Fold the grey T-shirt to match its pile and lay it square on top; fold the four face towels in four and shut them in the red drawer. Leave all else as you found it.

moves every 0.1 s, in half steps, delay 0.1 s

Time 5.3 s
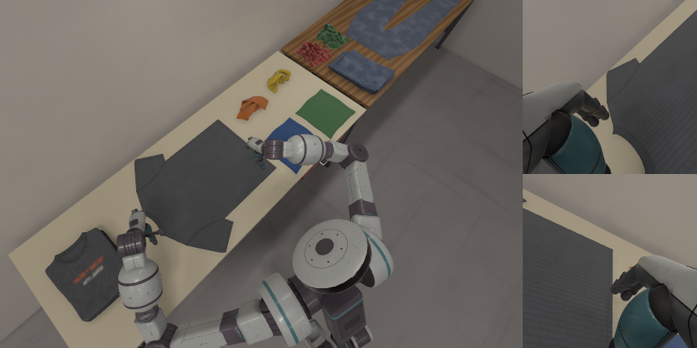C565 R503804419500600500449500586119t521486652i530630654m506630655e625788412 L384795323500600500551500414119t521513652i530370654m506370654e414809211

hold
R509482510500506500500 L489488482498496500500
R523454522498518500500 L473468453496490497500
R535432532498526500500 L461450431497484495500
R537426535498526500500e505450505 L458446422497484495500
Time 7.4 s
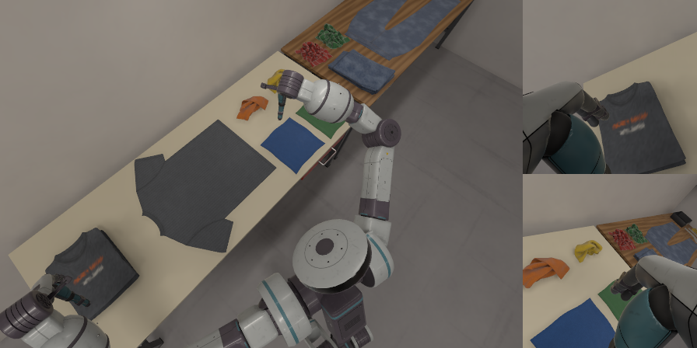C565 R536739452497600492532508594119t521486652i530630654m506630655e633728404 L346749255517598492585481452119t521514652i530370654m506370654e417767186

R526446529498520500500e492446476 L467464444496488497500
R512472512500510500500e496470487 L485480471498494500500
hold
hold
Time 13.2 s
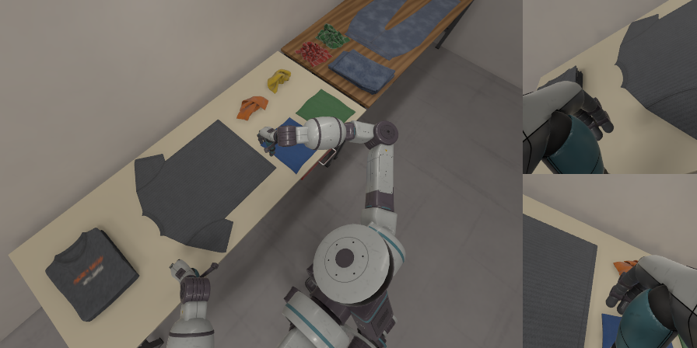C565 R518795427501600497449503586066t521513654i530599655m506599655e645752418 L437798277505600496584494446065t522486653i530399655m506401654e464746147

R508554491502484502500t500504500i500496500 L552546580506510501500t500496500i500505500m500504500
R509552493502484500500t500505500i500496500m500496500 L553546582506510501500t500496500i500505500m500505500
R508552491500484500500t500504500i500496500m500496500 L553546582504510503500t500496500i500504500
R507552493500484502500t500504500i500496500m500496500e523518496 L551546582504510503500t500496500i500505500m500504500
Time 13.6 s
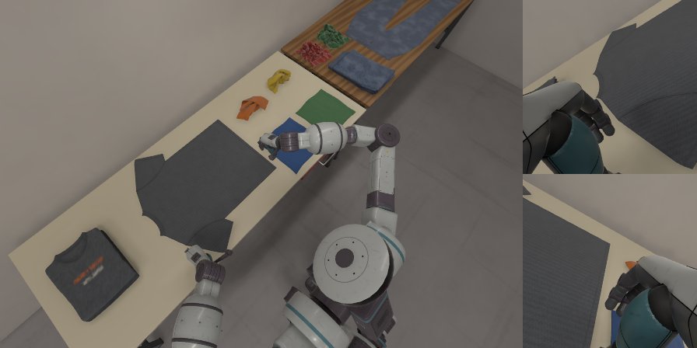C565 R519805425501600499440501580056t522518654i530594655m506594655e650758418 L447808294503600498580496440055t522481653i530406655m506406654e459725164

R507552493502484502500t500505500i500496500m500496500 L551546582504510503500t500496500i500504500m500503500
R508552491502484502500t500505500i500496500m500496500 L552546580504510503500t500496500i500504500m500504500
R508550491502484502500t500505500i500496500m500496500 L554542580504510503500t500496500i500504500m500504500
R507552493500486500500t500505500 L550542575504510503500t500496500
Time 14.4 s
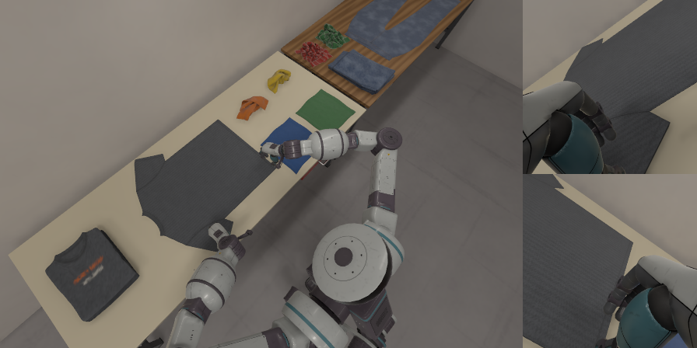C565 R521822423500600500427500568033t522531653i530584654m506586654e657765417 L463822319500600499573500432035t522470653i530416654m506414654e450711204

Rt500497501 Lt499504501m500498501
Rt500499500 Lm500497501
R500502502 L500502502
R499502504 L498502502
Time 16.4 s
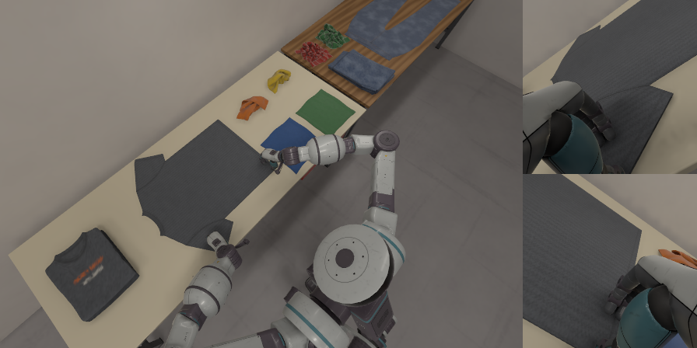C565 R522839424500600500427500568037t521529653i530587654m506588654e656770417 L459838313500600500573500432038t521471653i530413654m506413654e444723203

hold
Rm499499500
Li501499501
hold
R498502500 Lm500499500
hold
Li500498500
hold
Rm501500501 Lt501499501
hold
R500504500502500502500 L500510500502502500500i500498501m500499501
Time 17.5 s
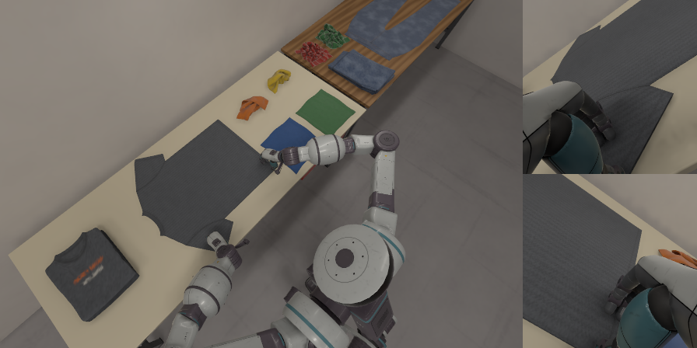C565 R522840424500600500427500568037t521529653i530587654m506587655e656770417 L459838313500600500573500432038t521471653i530413654m506413654e444723203

R500508500503500505500m500501500 L500508500503502505500
R500510498505500505500 L500508498505500505500t502499500
hold
Lt502500500i500501500m500501500
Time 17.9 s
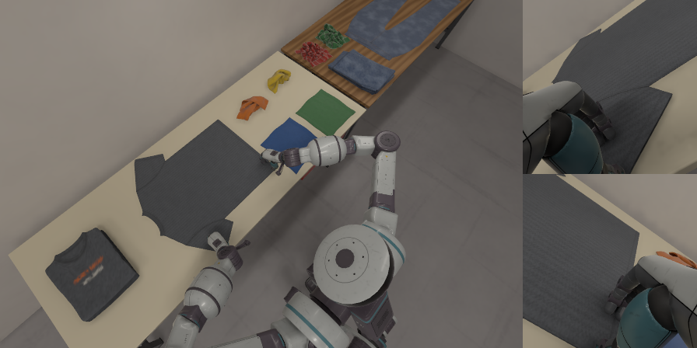C565 R522839424497600502427496568037t521530653i530587654m506587655e658771417 L460838313498600502573503432038t521470654i530411655m506412655e444724202

R498512502
Rt501498501 Lt502501500
hold
hold
Lt502501500
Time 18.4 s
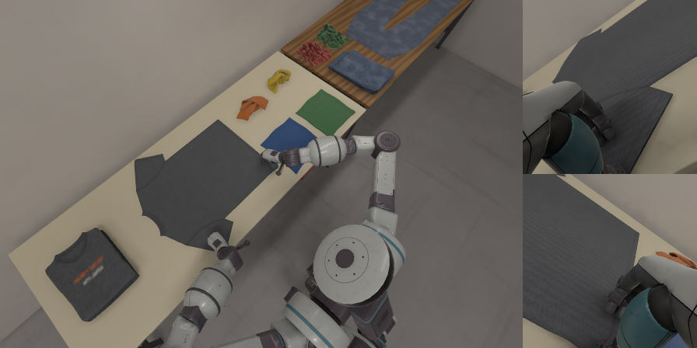C565 R522839424497600502427497568037t521530653i530587654m506588655e658771417 L460838313498600502573503432038t521471653i530412655m506413655e444724201

hold
Li500500499
hold
Rt501497500 Lm500500499
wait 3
Rt501497501 Lt501499500
Lt501494499i500503500m500502500
Ri500501500m500499500 Lt501489498i500506499m500503499
R498510502t500498500 L498506502t502479495i500513497m500506498
R497508504t501511498i500493499m500495499 L495504503t503472492i500518495m500510497
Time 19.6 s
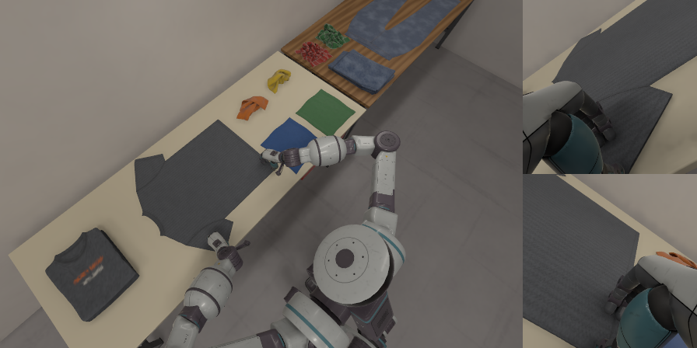C565 R522839424497600502427497568037t521529653i530587654m506587655e658771417 L460838313498600502573503432032t522467652i530415654m506414654e444725201

R495508503t502524494i500484496m500491497 L495502505t503474491i500518495m500510498
R495508505t504536488i500477493m500488495 L495500505t501485495m500508499
R495504503t503528490i500481494m500489496 L495500503t501490497m500505500
R495500503i500488496m500492498 L495500503t500496500i499507499
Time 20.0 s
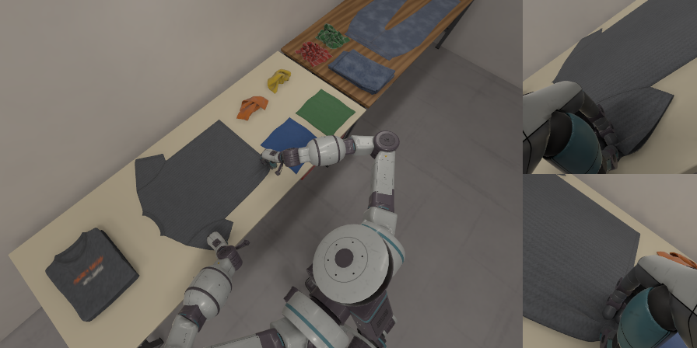C565 R521840425498600502427497568003t523551647i530572651m506578652e657771417 L459839314498600502573503432000t523446647i530428651m506425651e443725202

R495500503t502513496i499487496m500494500 L495500503t500498500i499506499m500501501
R495500503i499489496m500496500 Lt500502502i499505500
R497500504t502510497i499487496m500496500 L497502504t500503502i500504500m500500502
R497500504t502506499i500488497m500497501 L495502505t500505502i500502500
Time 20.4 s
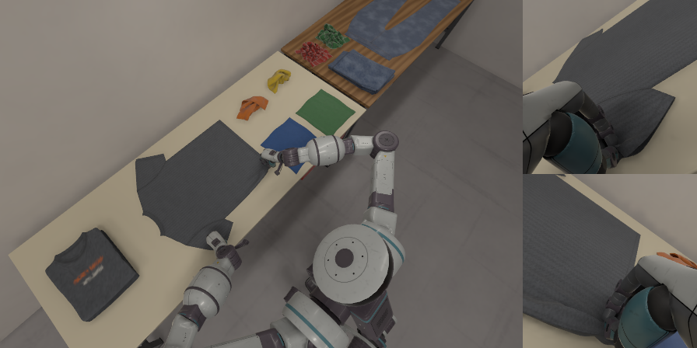C565 R520840425497600503427496568000t522559645i529570651m506570650e656771417 L458838314498600503573503432000t522446649i530428653m506428652e443725202

R495500505i500488497 Lt500499500i500504499m500502500
R495502505t502504500i500489497 L495502503t500499500i500502499m500501500
R495502503t503515494i499482493m500494498 L495502503t501489497i500508498m500504499
R495502503t504518492i499480492m501493498 L495502503t503478491i500515494m500507497
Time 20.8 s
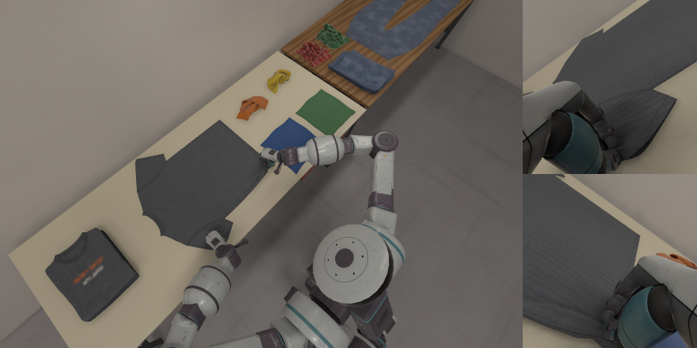C565 R520840426497600503427496568000t521558648i530570653m506567651e656771417 L457838315498600503573503432000t522449650i530430653m506429653e443725202

R495502503t504519491 L497502504t503474488i499518492m500509496
R497502504t505519491i500479491m501495498 L497502506t504473487i499520491m501507497
R497502504t505520491m500495498
Ri502478490m500494497 L498502502
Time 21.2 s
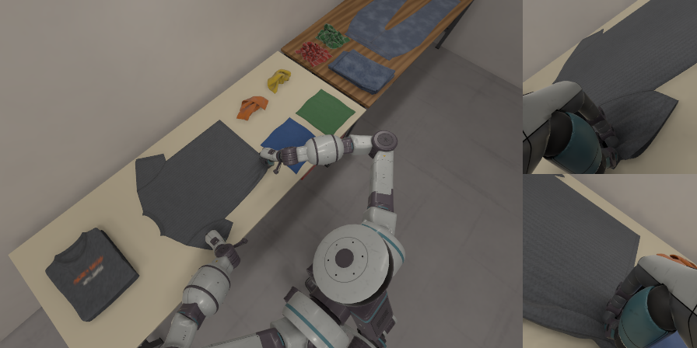C565 R519840427497600503427496568000t520559648i527569653m507564651e655771417 L457838316498600503573504432000t521446650i530431653m506436650e443724203

Rt506521490 Lt505475488m500505498
Ri501477490
Ri495480491m500494497 Li497520492
Rm500493497
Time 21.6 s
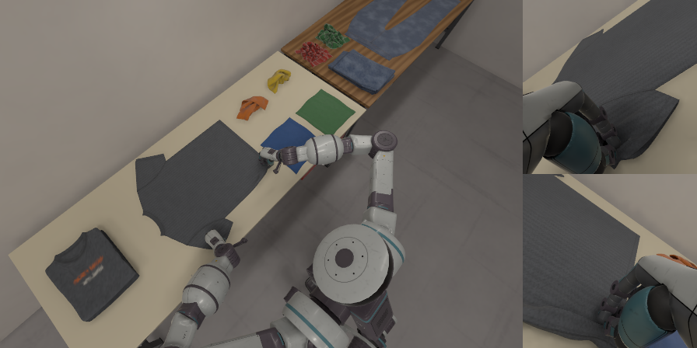C565 R519840427497600503427496568000t522561648i535565653m506564651e655771417 L456838316498600503573503432000t520443649i532432653m506436651e443724203

R500502500t504519491 Lm500505498
Ri497480491 Lt506476488i498521490
Lm500506498
Rt506520490
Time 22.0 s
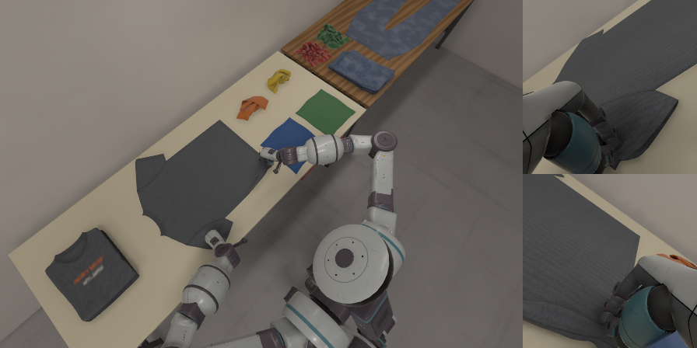C565 R519840427497600503427496568000t520561648i532566653m505564652e655771417 L456838316498600503573504432000t520443649i531433653m506436651e443724203

Ri496480491m501492497 Li497520491
Rt505520490 Lm501506497
Lt505478489
Rm501492496 Lt504485493i493508496m501507497
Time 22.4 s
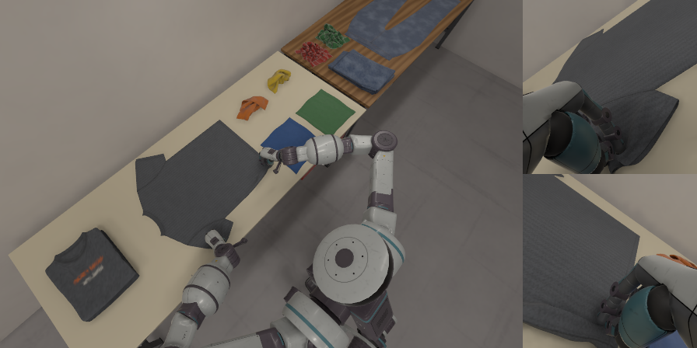C565 R519840427497600503427496568000t521563648i535562653m505563652e655772417 L456839316498600503573503432000t522433645i536443650m505437652e443725203

Rt505519490
Lt504486493i495511495
Li498515492
Lt506486492m502509496
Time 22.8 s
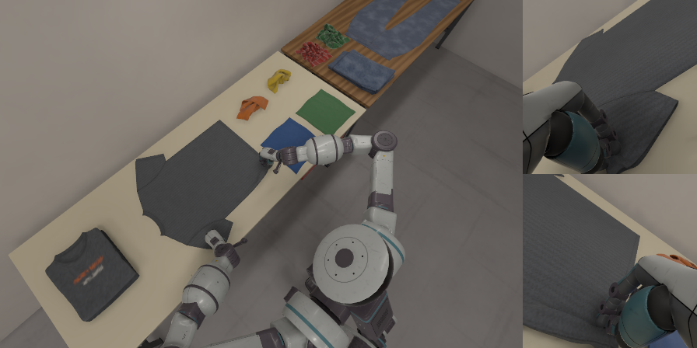C565 R519840427497600503427496568000t521564647i535560652m505563652e655772417 L456839316498600503573503432000t520431645i531439652m505436652e443724203

hold
Lt507487493i500516492
hold
R500500500 L498496502
R498494502 L495480505
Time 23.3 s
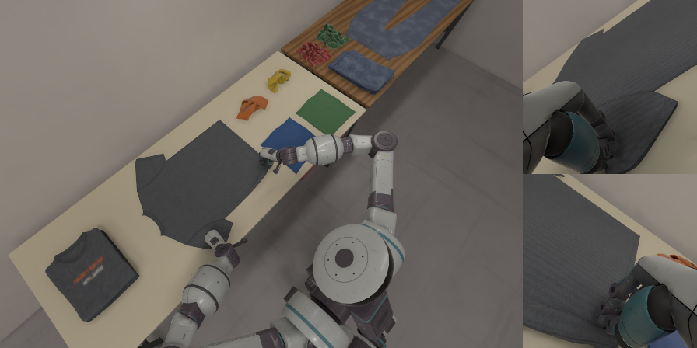C565 R519840427497600503427496568000t521564647i535560652m505563652e655772417 L456838316498600503573504432000t518431645i529439651m504435653e443724203

R497488504 L493464507
R497484504 L490456509
R497484504e494488501 L490456511
R495484503 L488458512
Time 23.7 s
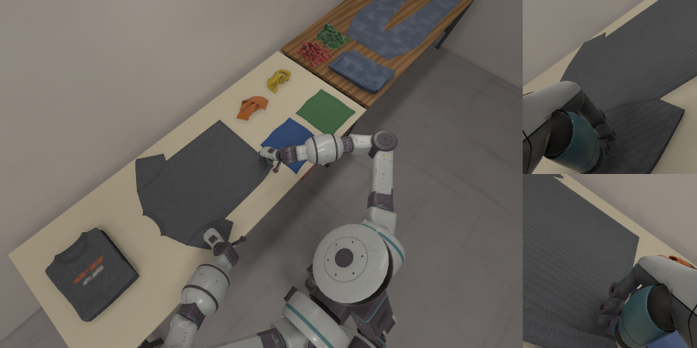C565 R518838427497600503427496568000t521564647i535560652m505563652e655771417 L455833317498600503573503432000t518431645i530439651m504435653e445721202

R493486503 L486460514
R493486505 L483460515
R495486505 L483460517t507488494i499515493
R495486507 L481460517t505494497i500511496m502507497e513470506
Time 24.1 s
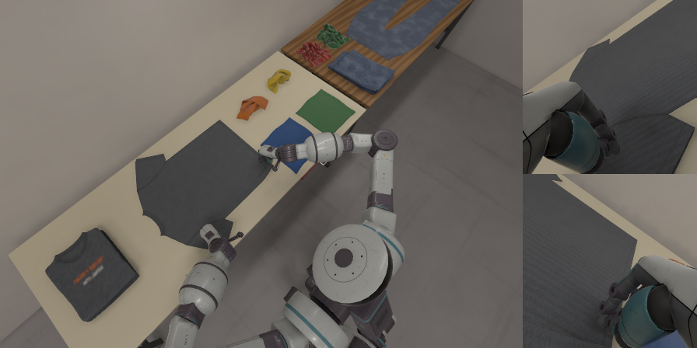C565 R517835428497600503427496568000t521564647i535560652m505563652e654769418 L452824320498600503573503432000t518431645i530439651m504435653e448716201

R493486505t504515493i494488494m501493497 L481462519t503501500i500506499m501504499
R493486507t502508496i495493497m501496498 L478462521t501507502i499501501m501502500
R493490507t501501499i496496499m501498500 L478468521t500513504i500497503m500499501
R493488507t501495501i498499500m500500501 L477468518t499516504i501494503m500497501
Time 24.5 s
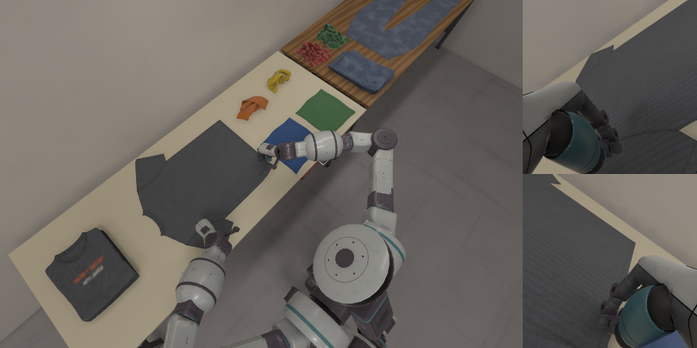C565 R516832429497600503427496568000t520564648i534562653m505563653e653768418 L448816324498600502573503432000t520433645i532440653m505436653e451711202

Rt500488503i499503501m500502501 L486482512t498515504
R500496502t499488503i499504502m499503502 Lt498514504i501494501m500497502
Rt499488503i500504502 L502500500t498513504i502493502
R500500500i502504502m499504502 L500500500t497513503i504490502m499496502
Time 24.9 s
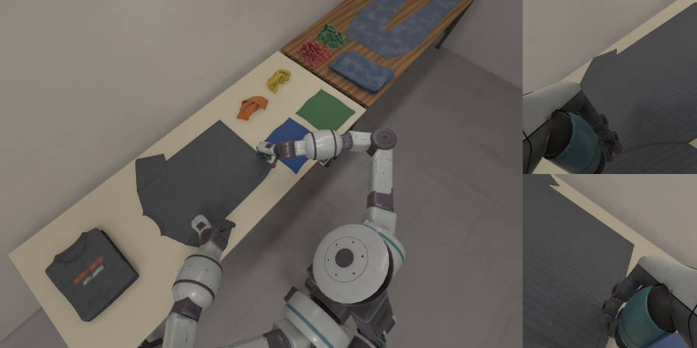C565 R515831430497600503427496568000t520561647i532564654m505563653e652767418 L445812326498600502573503432000t519437645i533440654m505437653e452708203

R500502498t498487503i502505502m499506502 L502506498t496515503i503491502m499494502
R503502496t498489502i500504501m499505501 L505514495t496517504i503489503m499493503
R503502496t500491502i499506501m500507501 L510520491t496521504i503484504m499488503
R503502496t501495502i498504500m501505501 L510520491t497516503i504486503m499490503
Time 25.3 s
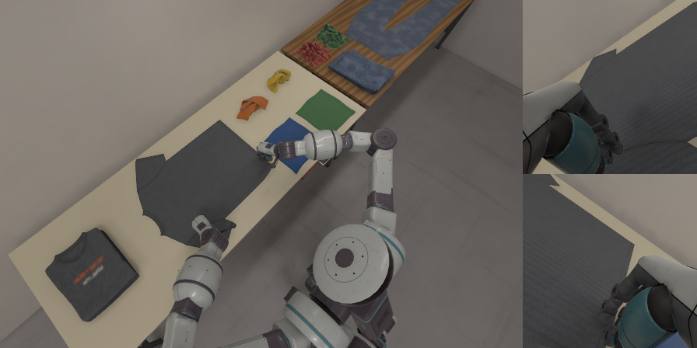C565 R515831430497600503427496568000t518548650i534569656m504568655e652767418 L446813326498600503573503432000t519439644i533441654m504438653e451709203

R505504497t501495502i499506500m501505500 L507518493t497518504i504482504m499489503
Rt501498501i498502499m501502499 L507518493t500508503i501488502m501496500
R504504499t501496500i499504499m501504499 L507518493t502508503i499491501m501495500
R503502496t501499500i499500499m500501500 L509518493t502502503i498496500m501499499
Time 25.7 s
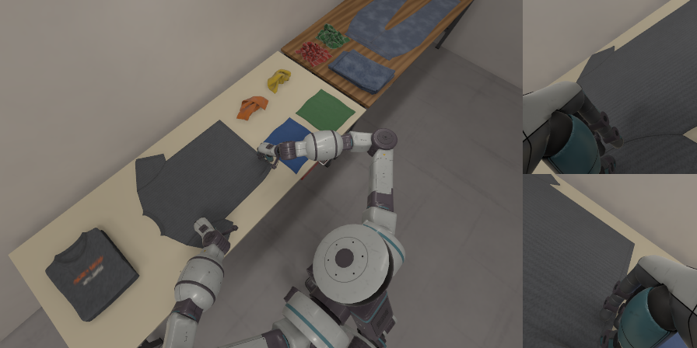C565 R516832429497600503427496568013t519541652i532575656m505574655e653768418 L447817324498600503573504432011t516458648i536428657m503426656e450711203

R503504496t501497500i499503499m500504500 L507518493t502503502i498491501m501497500
R503502496t501498501m500502500 L507518493t502499501i499493500m501500499
R503504496t502496501i499505500m501504500 L507520493t502503501i499492499m501497500
R503502496t501498501i499502500m501501500 L509520493t502499501i499497498m500501500
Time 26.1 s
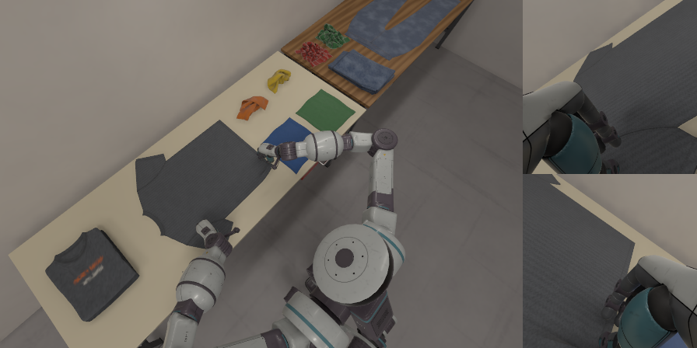C565 R517832429497600503427496568018t520539652i530577655m505578655e653768418 L449821323498600503573503432017t518462651i532426658m505423655e449713203

R503504496t501496501i500504500m500504500 L509520493t501502501i499493499m500498500
R505502497t500499500i500500499m500501500 L509518493t501500500i499499498m500500499
R505504497t500497500i500503500m500504500 L510518491t501503501i499497499m500496500
R503502496t500500499i499500500m500500499 L508518491t501500501i499501498m501499500
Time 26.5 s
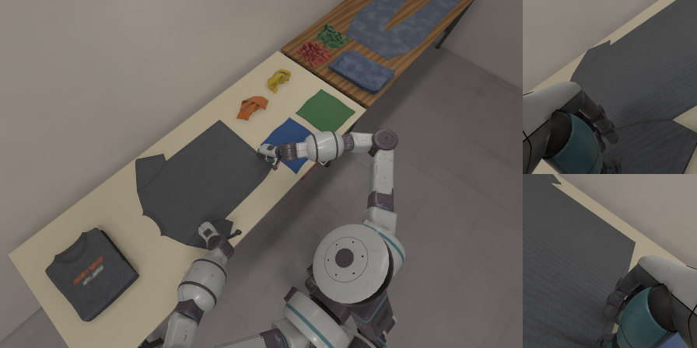C565 R517833428497600503427496568025t521535654i530581655m506581655e654768417 L451825322498600503573503432022t520463652i531420656m505422655e448715203

R503504496t500497500i500504500m500503500 L507518493t501503501i499497499m501496500
R503502496t500499500i500501500m500501500 L507518493t501501500i499499499m500499499
R505504497t500496500i501504500m500504500 L509518493t500504500i500495500m500496500
Rt500499500i500501500m500501500 L509518493t500501500i500499500m500499500
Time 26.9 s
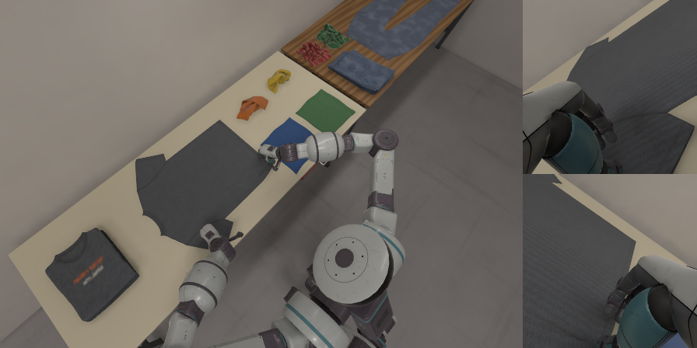C565 R518833427497600503427496568030t521533653i530583654m506583655e655769417 L452828320498600503573504432026t521465653i530419654m506418654e447717203

R503502496t500496500i500504500m500504500 L509518493t500504500i500496500m500496500
R503502496t500493500i500506500m500506500 L507520493t500506500i500494500m500494500
R502510498m500506500 L505520495t500510500i500491500m500491500
R502516500 L502520498t500510500i500491500m500490500
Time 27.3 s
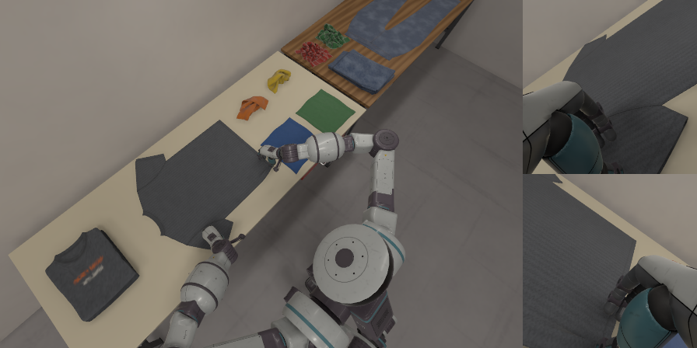C565 R519834427497600503427496568038t521529653i530588655m506588654e655769417 L454832319498600503573503432035t521469653i530414654m506414654e445720204

R500520500 L500518500i500494500
R500520500 L500520500m500497500
R500522500 L500520500
R500522500 L500518500
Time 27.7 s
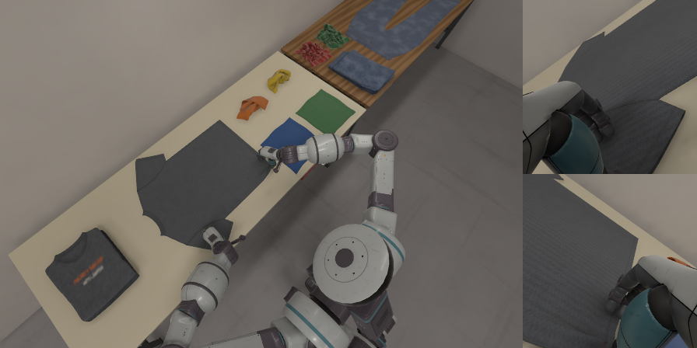C565 R519837427497600503427496568046t521525653i530591655m506591655e655770417 L455836318498600503573503432053t521479653i530405654m506405654e444722205

L500512500
R500506500
Rt501500500 Lt501500500
hold
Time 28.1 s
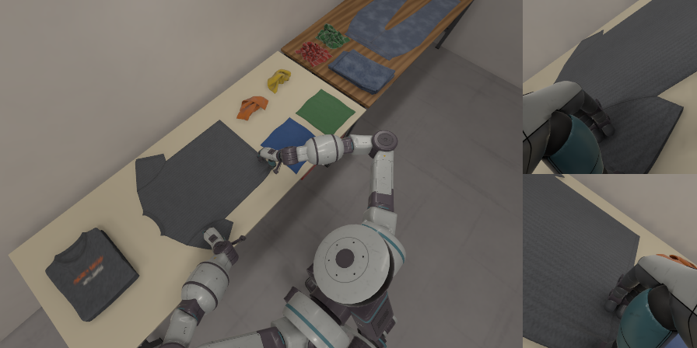C565 R519839426497600502427496568045t521525653i530591655m506591655e655771417 L455838318498600502573503432053t521479653i530405654m506405654e443723206

Rt501501500i500499500m500499500 L498508500500500502500t501499500i500501500m500501500
R498506502t501504500i500498500 L498508502t501497500
R495506503t501508499i500495499m500497499 L495506503t501493500i500504500m500502500
R495506505t501512498i500493499m500496499 L493506503t501488499i500506499m500503499
R495506505t501511498i500494499m500496499 L493508503t501488499i500507499m500504499
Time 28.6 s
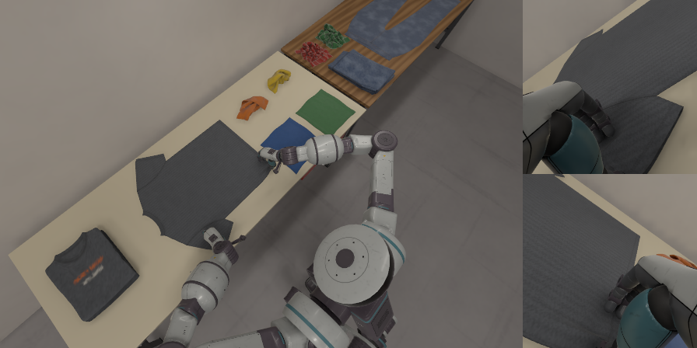C565 R519840427497600502427497568041t521528653i530589654m506590654e655771417 L455838319498600502573503432051t521477653i530407654m506406654e443723206

R495504505i500495499 L495506503t501490498i500506499m500504499
R495504505t501505500i500496500m500497500e494494501 L495506505t501493499i500505500m500504500
R495502503i500497500m500497500 L495506505t501495500i500504500m500504500
R495502503t500503500i500497500m500497500 L495504503t500496500i500504500m500504500
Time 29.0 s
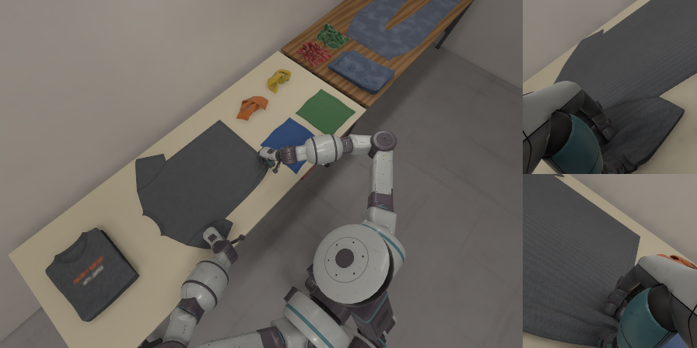C565 R518840427497600502427496568024t522539651i530582653m506585653e654771418 L454838319498600502573503432032t522465651i530415653m506411653e443723207

R495504503t500504500i500496500m500497500 L495504503t500496500i500504500m500504500
R497502506i500496499m500497500 L495504503t500496500i500504500m500504500
R497502504t500504499i500497499m500497500 L495504503t500496500i500504500m500503500
R497502504t500504499i500497499m500497500 L495504503t500496500m500503500
